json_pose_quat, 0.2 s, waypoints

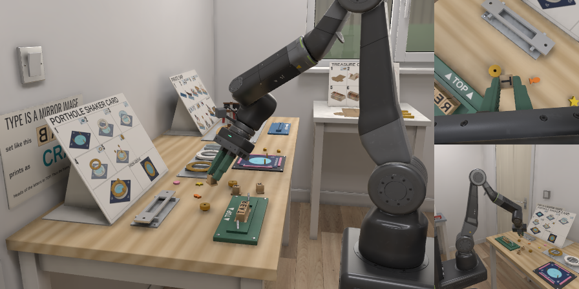R 508 -27 89, 44 38 -81, 76 -65 11, 19. Base. Camera 179 961 452, 30 -92 -26, -95 -31 -1
{"arm": {"position": [0.508, -0.027, 0.089], "rotation": [0.080, -0.857, -0.413, -0.297], "gripper": 0.019}, "base": [0.000, 0.000, 0.000]}

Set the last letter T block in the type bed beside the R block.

{"arm": {"position": [0.481, -0.023, 0.088], "rotation": [0.117, -0.791, -0.529, -0.283], "gripper": 0.011}}
